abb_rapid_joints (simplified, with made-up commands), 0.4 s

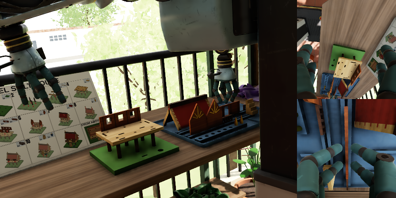R joints 58 86 -92 101 81 -57 28, 358 -459 90, 0 0 -100, 98 -19 0, 13, tips 18 -15 131, 19 15 131, -19 15 131, -19 -14 131. L joints 47 71 -47 115 88 -88 -137, 423 276 258, 2 -21 -98, 100 7 0, 112, tips 19 66 131, 19 -66 131, -19 -66 131, -19 66 131. Torso joints 799. Base. Camera -298 556 398, 73 -65 -23, -68 -73 -11
T_ROB_R: MoveAbsJ [57.6,86.3,-92.0,100.7,80.6,-56.9,28.4], v10, fine, tool0;
T_ROB_R: g_MoveTo 13.3;
T_ROB_R: Set_thumb [18.4,-14.6,130.7];
T_ROB_R: Set_index [18.6,14.9,130.8];
T_ROB_R: Set_middle [-18.6,15.2,130.7];
T_ROB_R: Set_ring [-18.6,-14.5,131.4];
T_ROB_L: MoveAbsJ [46.7,71.1,-47.3,114.9,87.6,-87.7,-137.3], v10, fine, tool0;
T_ROB_L: g_MoveTo 111.7;
T_ROB_L: Set_thumb [18.6,65.9,130.8];
T_ROB_L: Set_index [18.6,-65.9,131.0];
T_ROB_L: Set_middle [-18.6,-65.9,131.0];
T_ROB_L: Set_ring [-18.6,65.8,131.0];
Set_torso [798.8];
Set_base [0.0,0.0,0.0];

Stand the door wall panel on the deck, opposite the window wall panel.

T_ROB_R: MoveAbsJ [55.5,83.5,-93.2,98.0,78.9,-53.4,29.5], v50, fine, tool0;
T_ROB_R: Set_thumb [18.4,-13.7,130.6];
T_ROB_R: Set_index [18.6,14.8,130.8];
T_ROB_R: Set_middle [-18.6,14.9,130.6];
T_ROB_R: Set_ring [-18.6,-14.6,131.3];
T_ROB_L: g_MoveTo 111.1;
T_ROB_L: Set_index [18.6,-66.2,131.1];
T_ROB_L: Set_middle [-18.6,-66.2,131.1];
T_ROB_L: Set_ring [-18.6,66.4,130.9];
Set_base [-0.1,0.1,0.0];
